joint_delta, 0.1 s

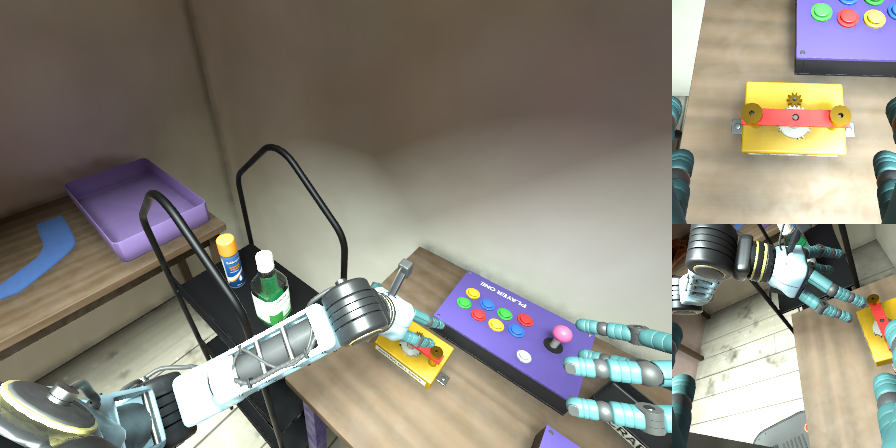R joints 21 39 -3 124 -78 86 -97, 402 -104 381, 7 89 -46, 85 -29 -44, 112, tips 19 -66 131, 19 66 131, -19 66 131, -19 -66 131. L joints 16 25 -35 124 9 -82 122, 503 109 201, 67 -16 -73, -22 -98 1, 112, tips 19 66 131, 19 -66 131, -19 -66 131, -19 66 131. Torso joints 786. Base. Head 28 38. Camera 126 48 698, 69 37 -62, 47 -88 0

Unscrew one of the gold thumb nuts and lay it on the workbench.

R500500499499500500500500 L501500500499500499500500t500500500r500500500 B500500500
